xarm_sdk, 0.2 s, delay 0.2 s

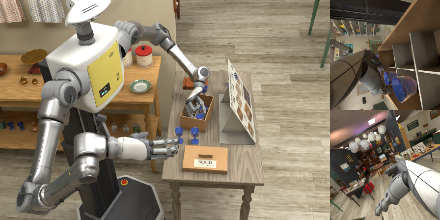R 530 -291 1411, 22 88 -43, 98 -17 14, 104, tips 9 -10 133, 25 112 135, 7 113 135, -11 113 131. L 383 382 892, 62 -44 -64, 60 80 3, 33, tips 13 -17 134, 16 -85 136, 7 -47 80, -11 -43 71. Base. Camera 948 -977 2238, -37 65 -66, 89 45 -6
right.set_servo_cartesian([530.3, -291.0, 1410.5, 162.3, -63.4, 95.8])
right.set_gripper_position(850)
right.move_thumb(8.8, -10.0, 133.1)
right.move_index(24.9, 112.2, 134.9)
right.move_middle(6.5, 112.7, 135.3)
right.move_ring(-11.4, 113.1, 131.4)
left.set_servo_cartesian([383.2, 381.9, 892.1, 177.3, 49.8, 141.0])
left.set_gripper_position(270)
left.move_thumb(13.0, -17.0, 134.3)
left.move_index(15.9, -85.1, 136.0)
left.move_middle(6.8, -47.3, 79.9)
left.move_ring(-11.1, -43.4, 71.0)
base.move(0.0, 0.0, 0.0)

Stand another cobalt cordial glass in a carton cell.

right.set_servo_cartesian([530.2, -291.1, 1410.5, 162.4, -63.5, 95.7])
left.set_servo_cartesian([365.4, 412.6, 931.5, 177.5, 49.9, 147.4])
left.set_gripper_position(328)
left.move_thumb(12.1, -12.1, 134.3)
left.move_index(15.9, -89.9, 136.0)
left.move_middle(6.8, -47.3, 80.1)
left.move_ring(-11.1, -43.5, 70.9)
